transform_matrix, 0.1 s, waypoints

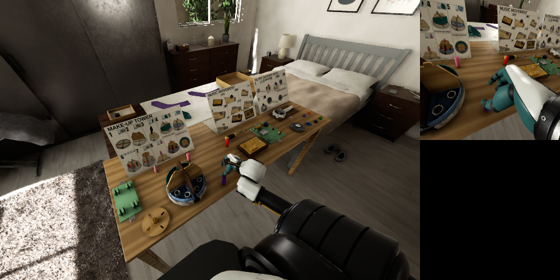R 394 -356 125, 34 33 -88, 79 -61 8, 26, tips 15 18 125, 15 75 125, 6 43 74, -10 41 66, -21 39 60. Base. Head -34 43. Camera 59 -52 741, 60 -41 -68, -56 -83 0
matrix: 0.511 0.791 0.337 0.394 0.723 -0.607 0.330 -0.356 0.466 0.075 -0.882 0.125; gripper: 0.026; thumb: 0.015 0.018 0.125; index: 0.015 0.075 0.125; middle: 0.006 0.043 0.074; ring: -0.010 0.041 0.066; little: -0.021 0.039 0.060
base: 0.000 0.000 0.000
head: -0.600 0.749

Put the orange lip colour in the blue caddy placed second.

matrix: 0.670 0.612 0.419 0.390 0.559 -0.788 0.257 -0.380 0.488 0.062 -0.871 0.129; middle: 0.006 0.044 0.073
base: 0.000 -0.001 0.000
